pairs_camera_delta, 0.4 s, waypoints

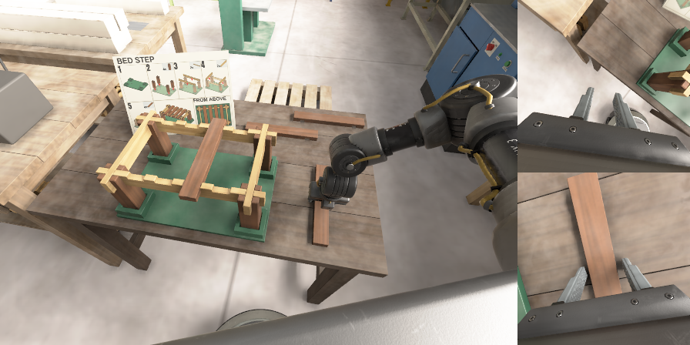R 209 92 783, 6 33 94, 98 14 -11, 64. L -600 63 507, -8 30 95, 97 -21 15, 36. Base. Head -10 53. Camera 699, 0 -60 -80

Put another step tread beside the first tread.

R: position x=+0 y=+0 z=+0 grip=-33 | L: position x=+0 y=+0 z=+0 rotation rx=-0.1 ry=+0.2 rz=+0.7 | base forward=+0 left=+0 turn_left=+0.0 | head pan=+0.4 tilt=-0.1
